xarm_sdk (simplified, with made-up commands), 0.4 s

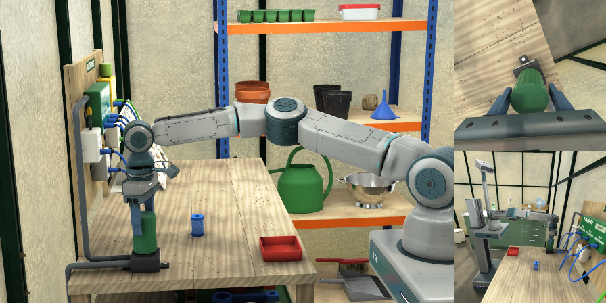R 702 -240 115, 0 -1 -100, 32 95 -1, 68. Base. Camera 578 1207 650, -6 -97 -24, -100 6 -2
arm.set_servo_cartesian([702.0, -239.8, 114.6, -179.3, 0.1, 161.1])
arm.set_gripper_position(527)
base.move(0.0, 0.0, 0.0)

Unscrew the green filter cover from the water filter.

arm.set_servo_cartesian([702.5, -241.5, 115.1, -179.4, 0.6, 109.9])
